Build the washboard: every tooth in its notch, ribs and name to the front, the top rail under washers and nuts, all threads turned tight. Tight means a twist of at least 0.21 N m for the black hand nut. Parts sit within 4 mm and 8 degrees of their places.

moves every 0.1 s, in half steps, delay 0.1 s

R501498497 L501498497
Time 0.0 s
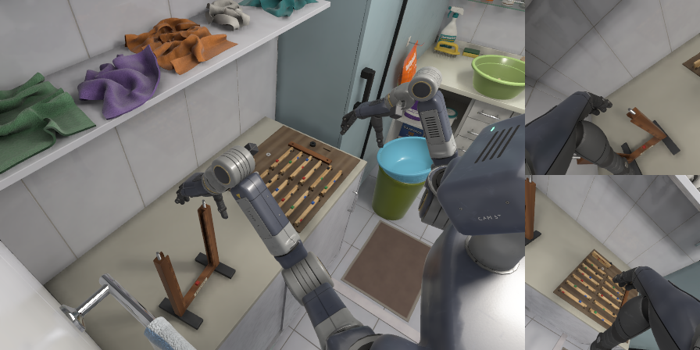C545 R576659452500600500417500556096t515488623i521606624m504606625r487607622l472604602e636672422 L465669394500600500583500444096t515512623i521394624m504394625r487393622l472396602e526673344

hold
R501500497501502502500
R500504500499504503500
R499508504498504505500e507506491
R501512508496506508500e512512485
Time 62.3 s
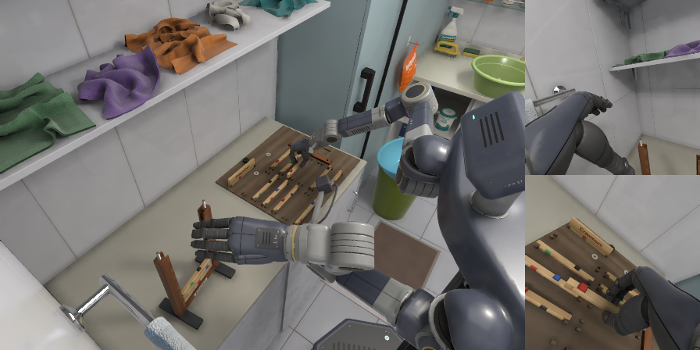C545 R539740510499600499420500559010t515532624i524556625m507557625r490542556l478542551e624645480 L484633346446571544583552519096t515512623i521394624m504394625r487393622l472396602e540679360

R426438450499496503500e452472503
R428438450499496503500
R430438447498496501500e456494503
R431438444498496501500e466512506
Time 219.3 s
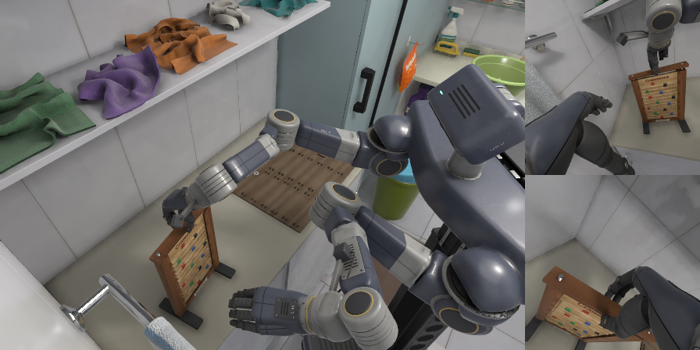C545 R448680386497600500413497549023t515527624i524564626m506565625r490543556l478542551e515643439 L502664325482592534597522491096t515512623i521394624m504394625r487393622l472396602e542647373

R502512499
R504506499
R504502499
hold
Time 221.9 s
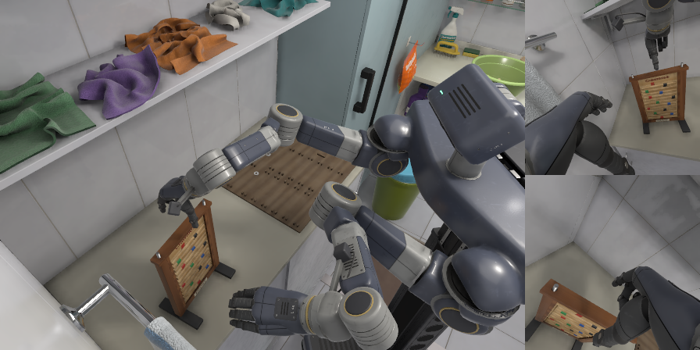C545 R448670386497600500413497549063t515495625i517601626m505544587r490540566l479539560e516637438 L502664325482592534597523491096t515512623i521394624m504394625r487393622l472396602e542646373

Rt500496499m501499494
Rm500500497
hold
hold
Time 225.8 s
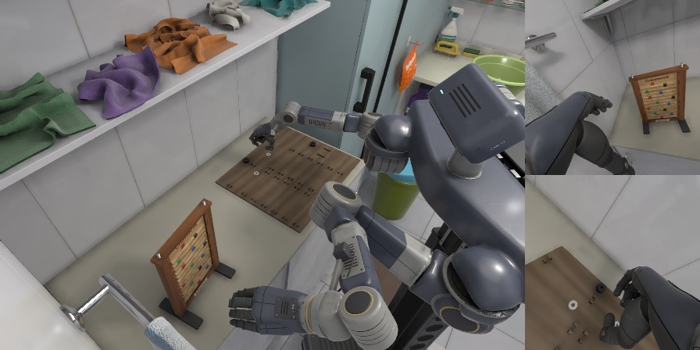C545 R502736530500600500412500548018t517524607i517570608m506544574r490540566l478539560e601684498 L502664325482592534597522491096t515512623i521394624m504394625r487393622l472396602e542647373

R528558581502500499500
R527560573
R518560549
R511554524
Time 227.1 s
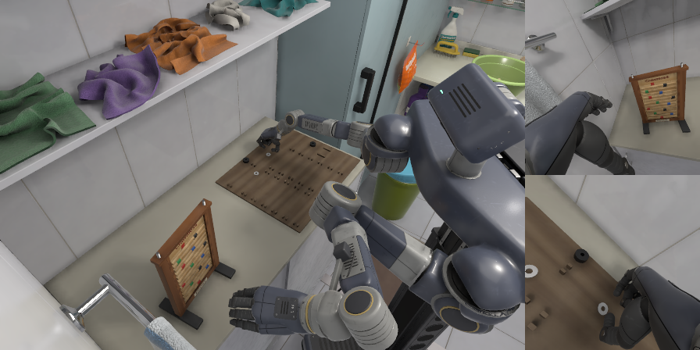C545 R509759554500600500412500548018t517524607i517570608m506544574r490540566l478539560e592691495 L502664325482592534597522491096t515512623i521394624m504394625r487393622l472396602e542646372

R501498497
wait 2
R503512497
R503528497
R501532497
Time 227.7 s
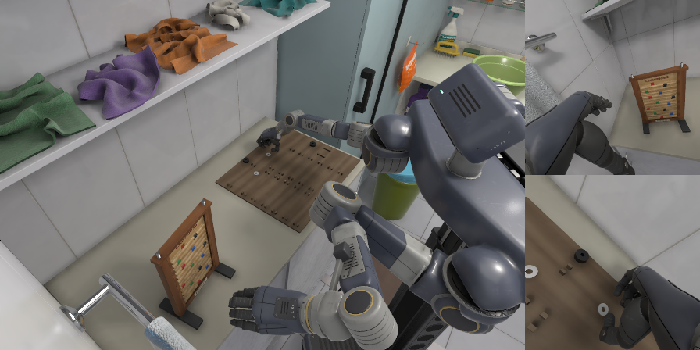C545 R509760554500600500412500548018t517524607i517570608m506544574r490540566l478539560e592692495 L502664325482592534597522491096t515512623i521394624m504394625r487393622l472396602e542646372

R502528499
R502520499
R502512499
R503506497
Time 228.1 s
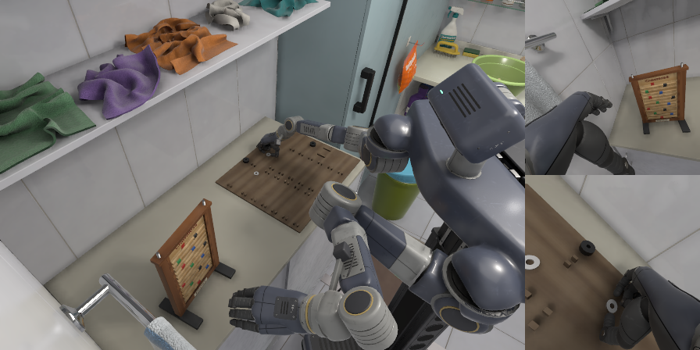C545 R509767554500600500412500548018t517524607i517570608m506544574r490540566l478539560e589695493 L502664325482592534597522491096t515512623i521394624m504394625r487393622l472396602e542646372

R503502497
hold
hold
Rt501504500i500496501
Rt501505500
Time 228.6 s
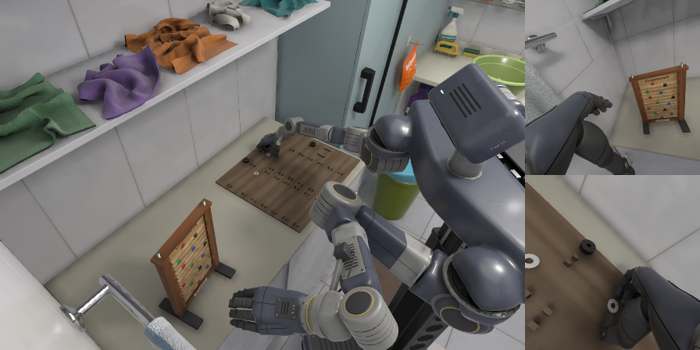C545 R509767554500600500412500548018t517524607i517570607m506544574r490540566l478539560e589695493 L503664325482592534597523491096t515512623i521394624m504394625r487393622l472396602e542646373

Ri501495501
Ri500495500
Ri501495500
Rt500502500i500495500
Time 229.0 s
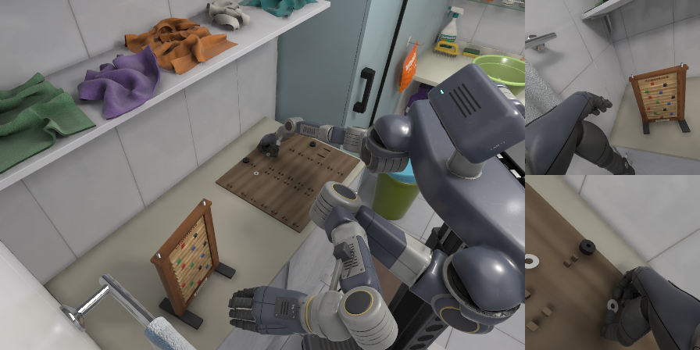C545 R509767554500600500412500548010t518529607i518564607m506544574r490540566l478539560e589695493 L502664325482592534597522491096t515512623i521394624m504394625r487393622l472396602e542647373

Rt500503500i501496501
Rt500500499i500499500
Rt500504498i501496498m500500498r500500498l501500498
Rt500507496i501493496m500500497r500500497
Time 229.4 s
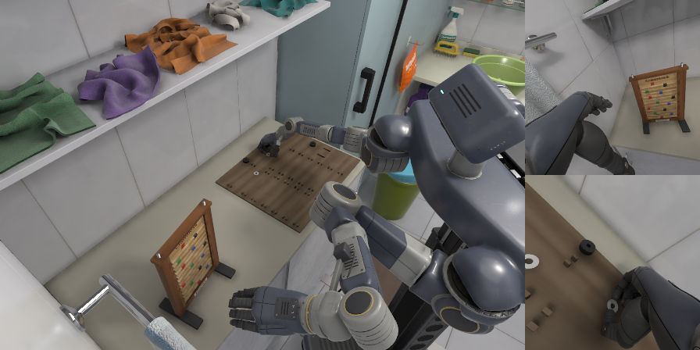C545 R509767554500600500412500548008t518529607i518562608m506544574r490540566l478539560e589695493 L503664325482592534597523491096t515512623i521394624m504394625r487393622l472396602e542647373

R503500497t501509496i501492496m500500497l501500497
R503498497t501510496i502490496m500500497r500500497
R501494497t501509496m500500497r500500497l501500497
R501490497m500500497r500500497
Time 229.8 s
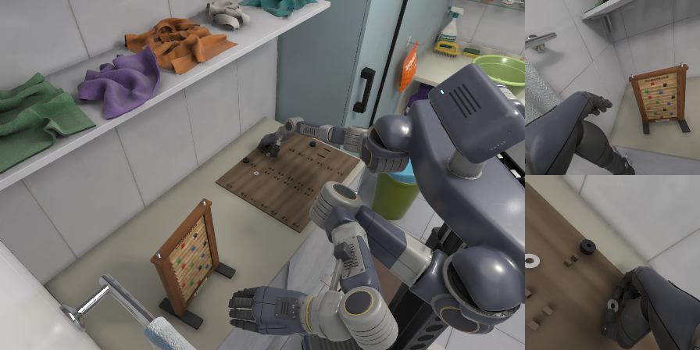C545 R509767554500600500412500548008t518530607i518562608m506544571r490540563l479539557e589695493 L502664325482592534597522491096t515512623i521394624m504394625r487393622l472396602e542647373

R501482497
R502466495m500500497r500500497l500500498
R500450487e521478511
R491436465500494500500e529474511
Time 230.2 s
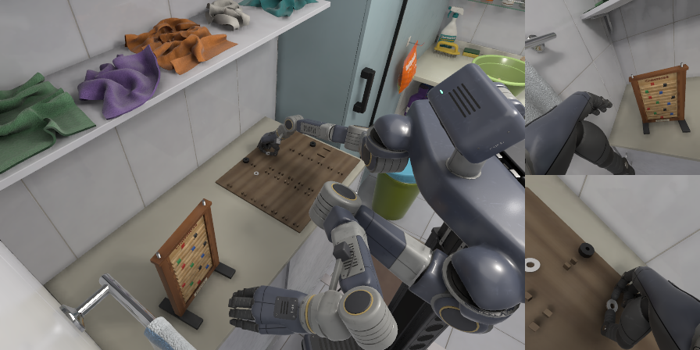C545 R509764553500600500412500548008t518530607i519562608m506544567r490540560l479539554e591694494 L502664325482592534597522491096t515512623i521394624m504394625r487393622l472396602e542646372

R484430440500490500500m500500497r500501498l500501498e533476509
R479430425500488500500e530478506
R476436417500486500500e522480507
R475438413498486501500m500501499r499501499l500501499e514480508
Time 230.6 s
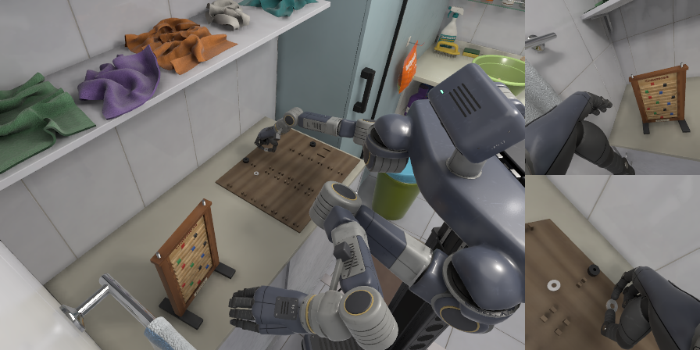C545 R506749542500600501409500542008t518530607i519562608m506544564r491540557l479540552e598689496 L503664325482592534597522491096t515512623i521394624m504394625r487393622l472396602e542646372

R475438413498486501500
R475438415500486500500
R475436415500486500500r500502499l500501500
R475436413497486499500e488472513
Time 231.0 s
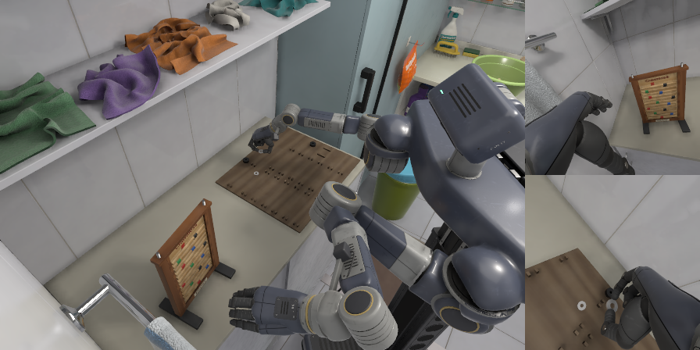C545 R500736523500600501405500533008t518530607i519562608m506545563r490541556l478541551e601685497 L502664325482592534597522491096t515512623i521394624m504394625r487393622l472396602e542647373

R475438413497486499500e481470513
R477440413500486500500e477472513
R475438413500486500500e471472513
R475438413498486501500e464472511
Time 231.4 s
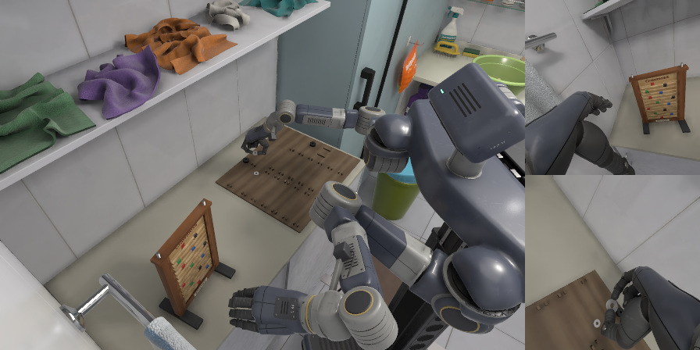C545 R495724507500600500403500524008t518530607i519562608m506545563r490543556l478542551e598678500 L502663325482592534597522491096t515512623i521394624m504394625r487393622l472396602e542646373

R475440413498486501500e459470511
R475440413500486500500e455468510
R475440413500486500500e445464507
R476440411500486500500
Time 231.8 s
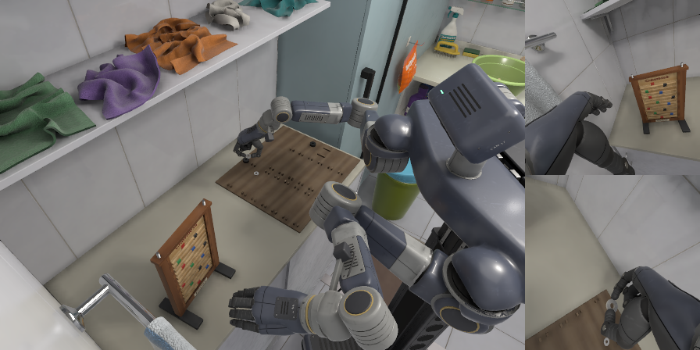C545 R488710486500600500401500512008t518530607i519562608m506545563r490543556l478542551e589672502 L502664325482592534597522491096t515512623i521394624m504394625r487393622l472396602e542647373

R476440411498486501500
R475442413498486501500
R475442413500486500500e428458490
R476442411500486500500e432454489
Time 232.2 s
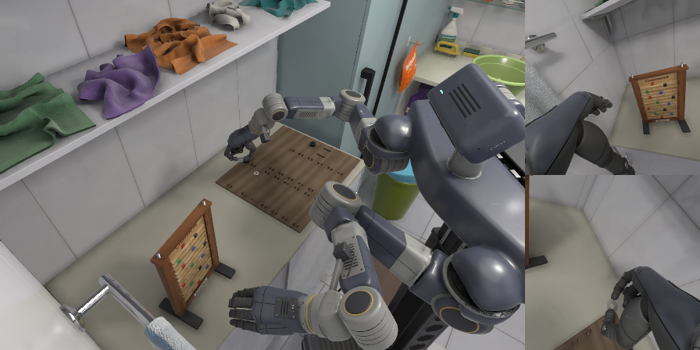C545 R482697466500600500400500501008t518530607i519562608m506545563r490543556l478542551e576664503 L502664325482592534597522491096t515512623i521394624m504394625r487393622l472396602e542646373

R476442411500486500500e427458482
R476442411500486500500e427462476 Le500500500
R474442412498486501500t502509495e426458467
R474448412500486500500
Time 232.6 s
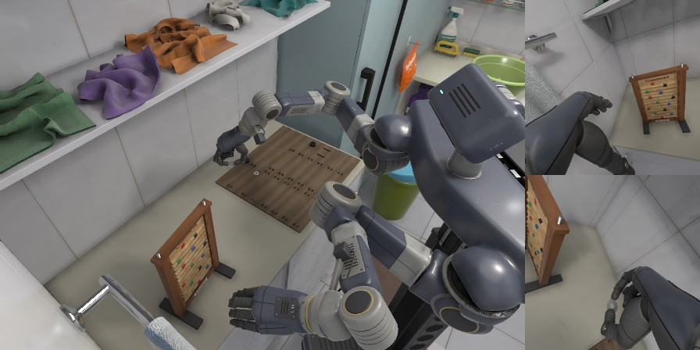C545 R476684447500600500400500490008t518530607i519562608m506545563r490543556l478542551e560654499 L502663325482592534597523491096t515512623i521394624m504394625r487393622l472396602e542646373

R471452408500488500500
R466460406500490500500
R461470406499494503500e430468443
R459480404
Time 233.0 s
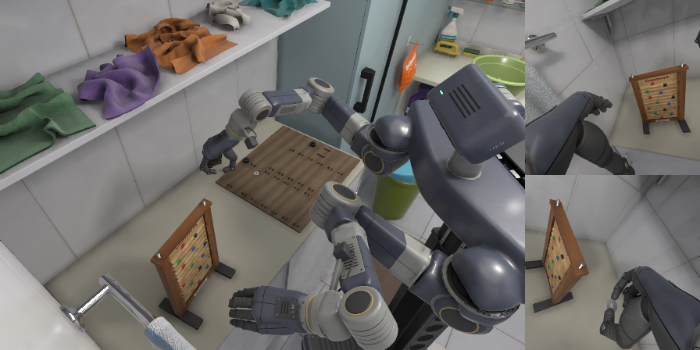C545 R470675430501600500402501482008t519530607i519562608m506545563r490543556l478542551e544647489 L502664325482592534597522491096t515512623i521394624m504394625r487393622l472396602e542647373

R454488404
R452496405
R452498405e441486415
R452498405e448486410
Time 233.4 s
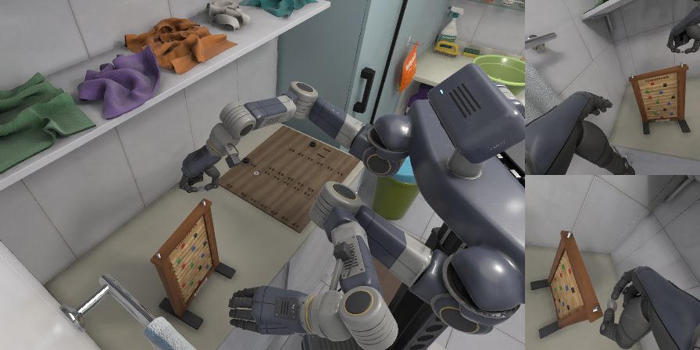C545 R460671409500600500402500480008t519530607i519562608m506545563r490543556l478542551e529642473 L502664325482592534597523491096t515512623i521394624m504394625r487393622l472396602e542646373

R452498405e452492405
R452498405e459498400
R453500406e465498393
R454502410
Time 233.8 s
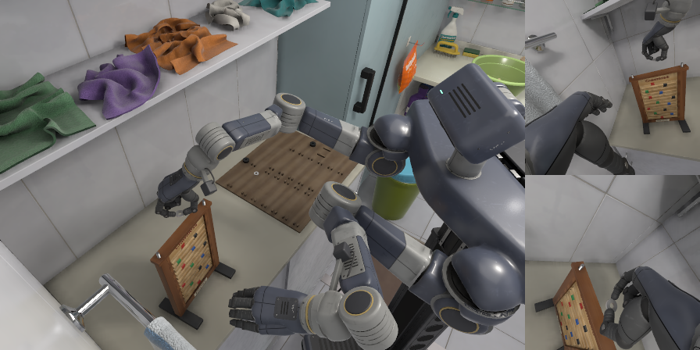C545 R447671385501600500402501480008t519530607i519562608m506545563r490543556l478542551e518640452 L502664325482592534597523491096t515512623i521394624m504394625r487393622l472396602e542646373

R457506418
R470520441
R484530468
R494522489
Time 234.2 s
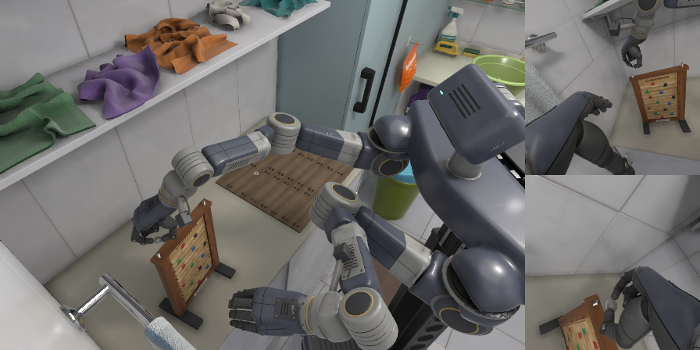C545 R438674368501600500402500480008t519530607i519562608m506545563r490543556l478542551e514641431 L502664325482592534597522491096t515512623i521394624m504394625r487393622l472396602e542646373

R500506500
hold
hold
hold
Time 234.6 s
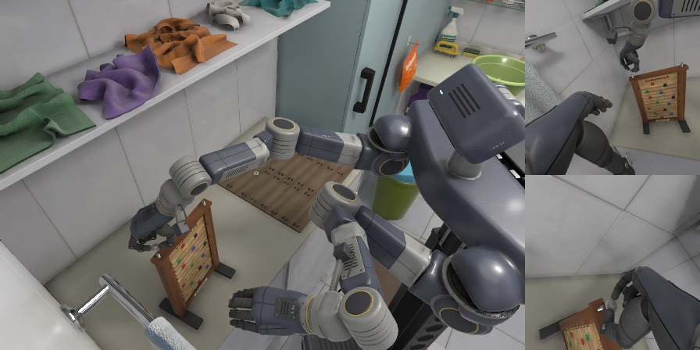C545 R437676366500600500402500480008t519530607i519562608m506545563r490543556l478542551e514642429 L502664325482592534597523491096t515512623i521394624m504394625r487393622l472396602e542646373

hold
hold
R503500503
hold
hold
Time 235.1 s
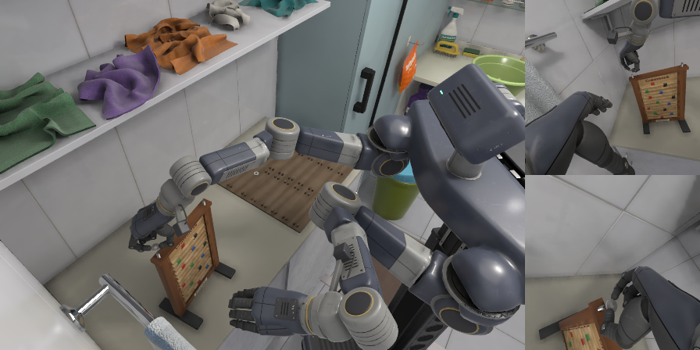C545 R437677366500600500402500480008t519530607i519562608m506545563r490543556l478542551e514643430 L502664325482592534597522491096t515512623i521394624m504394625r487393622l472396602e542646373

hold
R505506496
R505512492
R504514494
R504512499
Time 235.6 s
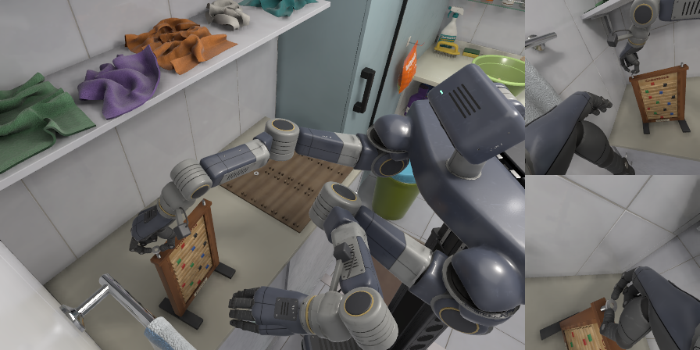C545 R437678365500600500402500480008t519530607i519562608m506545563r490543556l478542551e514643429 L502664325482592534597523491096t515512623i521394624m504394625r487393622l472396602e542646373

R504508501
R503506501
R503504501
R503506501
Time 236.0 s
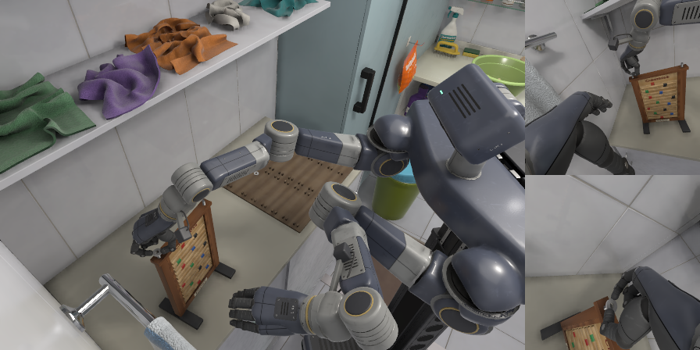C545 R437681365500600500402500480008t519530607i519562608m506545563r490543556l478542551e514645430 L502664325482592534597522491096t515512623i521394624m504394625r487393622l472396602e542646373

R502508499
R502510499
R504510499
R504510501
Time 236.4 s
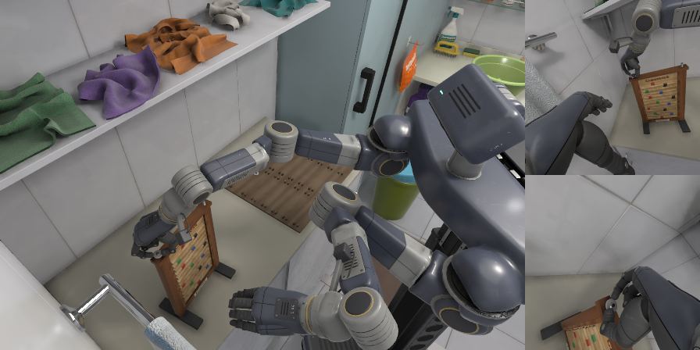C545 R437683365500600500402500480008t519530607i519562608m506545563r490543556l478542551e514646430 L502664325482592534597522491096t515512623i521394624m504394625r487393622l472396602e542646373

R504508501
R503506501
hold
hold
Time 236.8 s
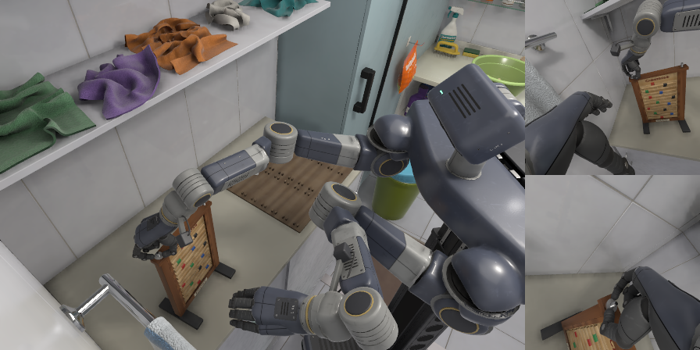C545 R437685365500600500402500480008t519530607i519562608m506545563r490543556l478542551e513647431 L502664325482592534597523491096t515512623i521394624m504394625r487393622l472396602e542646373

R504500499
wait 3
Rt499505498i500495497
Rt500500501i500499500
R503498501t500498500i500501500
R503498501t500497500i500503500
Rt500495501i500505500
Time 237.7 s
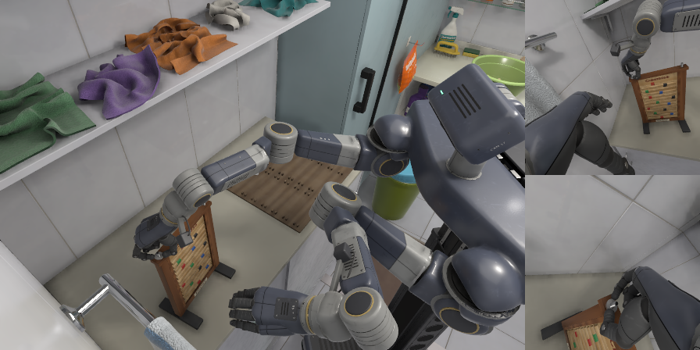C545 R437685365500600500402500480009t519529607i519562608m506545563r490543556l478542551e513647430 L502664325482592534597523491096t515512623i521394624m504394625r487393622l472396602e542646373

Rt499495500i499507500m500499504r500499504l501498502
Rm500498507l500499503
Rt498498499m500498508r500498507l501498505
Ri499501499m500500506l500499504
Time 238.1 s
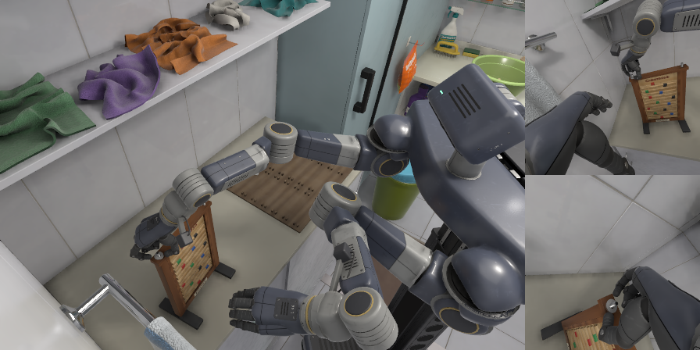C545 R437685365500600500402500480017t518524607i518569608m506543568r490542559l478541554e513647431 L502664325482592534597522491096t515512623i521394624m504394625r487393622l472396602e542646373

Rt499500499m500501504r500500504
Ri499500500m500501503r500500502l500500502
Rr500500502
Rl500500502
R502496499r500500502
R504484501l501500501e499486492
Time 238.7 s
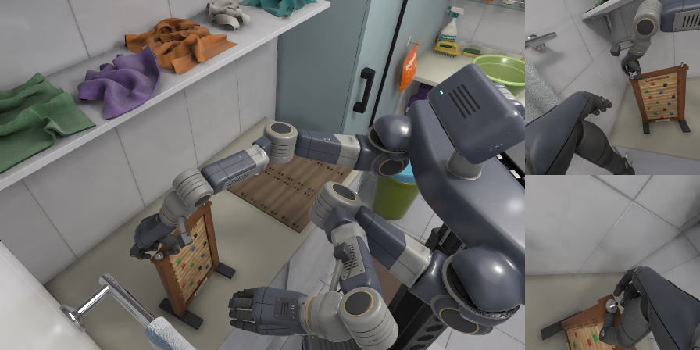C545 R437685365500600500402500480018t517524606i517570608m506544574r490541565l478540558e513647431 L502664325482592534597522491096t515512623i521394624m504394625r487393622l472396602e542646373

R506462504
R514456520
R526470542502504499500
R537484565502508499500
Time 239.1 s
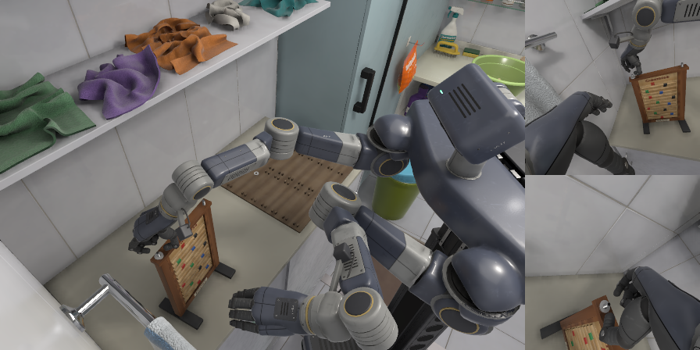C545 R438679367500600500402500480018t517524606i517570608m506544574r490541566l479540559e514643432 L502664325482592534597523491096t515512623i521394624m504394625r487393622l472396602e542646373

R546494585500510500500e517492592
R554498595499510498500e526492601
R557500598499512498500e534496598
R557498596500512500500e541498594
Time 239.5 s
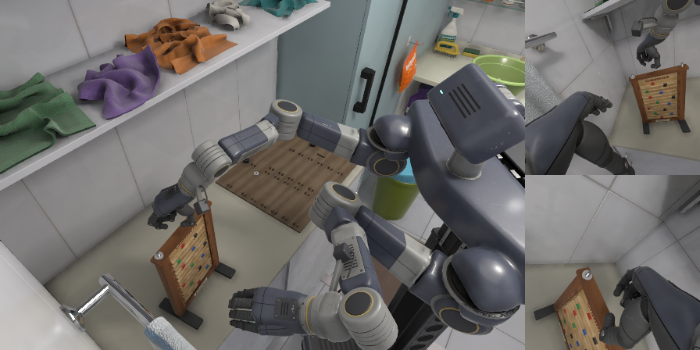C545 R446677381500600500401500486018t517524606i517570608m506544574r490541566l479540559e518641452 L502664325482592534597522491096t515512623i521394624m504394625r487393622l472396602e542646373

R554498595500512500500e544502586
R554500595499512498500e549506582
R557502596501510497500e552520577
R554504595501510497500e551536571
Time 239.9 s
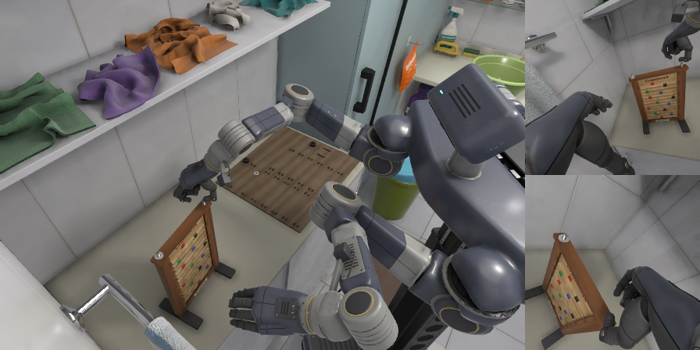C545 R459677406499600500400499497018t517524606i517570608m506544574r490541566l479540559e528641472 L503664325482592534597522491096t515512623i521394624m504394625r487393622l472396602e542646373

R548512597499512498500e559534568
R543526595500512500500
R537540591502512499500
R532552588501512497500
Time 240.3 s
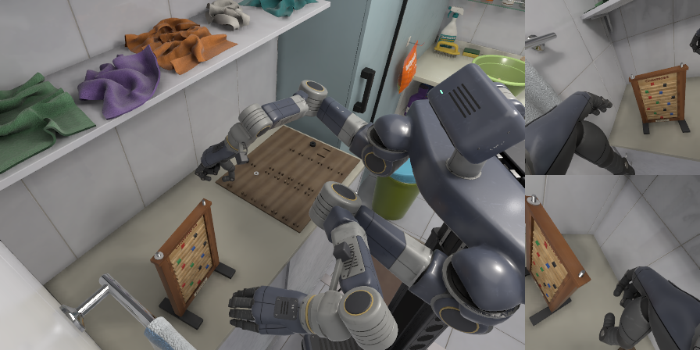C545 R469680427499600499400500505018t517524606i517570608m506544574r490541566l479540559e542648488 L502664325482592534597522491096t515512623i521394624m504394625r487393622l472396602e542646373

R527558586502512499500e566538542
R525560585500510500500e570538534
R525560585500510500500e568540528
R526562584500512500500e571542525
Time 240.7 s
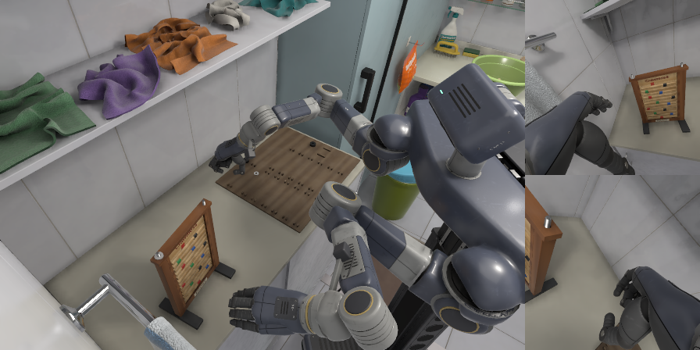C545 R475693447500600500401500514018t517524606i517570608m506544574r490541566l479540559e557657498 L502664325482592534597522491096t515512623i521394624m504394625r487393622l472396602e542646373

R526564584502512499500e569542520
R525562585502512499500e564540513
R525562585500512500500e562538507
R526564582500512500500e561538503
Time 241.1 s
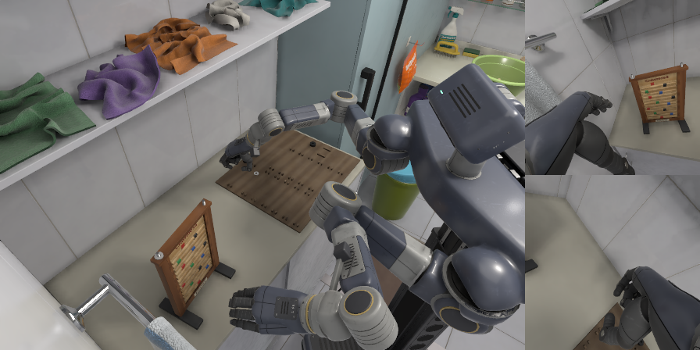C545 R480707466500600500403500523018t517524606i517570608m506544574r490541566l479540559e573666502 L503664325482592534597522491096t515512623i521394624m504394625r487393622l472396602e542647373

R526564582500512500500e555536499
R524564583503512501500e547532495
R524564583503512501500
R526564582500512500500
